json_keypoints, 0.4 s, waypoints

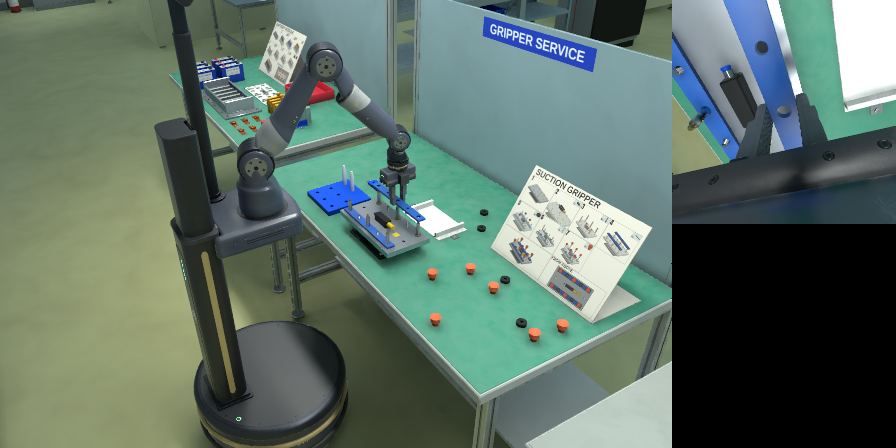R 480 -152 137, 0 0 -100, 100 1 0, 28. Base. Camera -440 -1590 1140, 36 76 -54, 89 -46 -5
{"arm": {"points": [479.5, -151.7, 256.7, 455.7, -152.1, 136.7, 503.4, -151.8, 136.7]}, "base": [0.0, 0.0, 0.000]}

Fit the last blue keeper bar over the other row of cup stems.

{"arm": {"points": [478.9, -151.4, 243.7, 468.4, -151.7, 123.6, 489.7, -151.5, 123.7]}, "base": [0.0, -0.1, 0.000]}
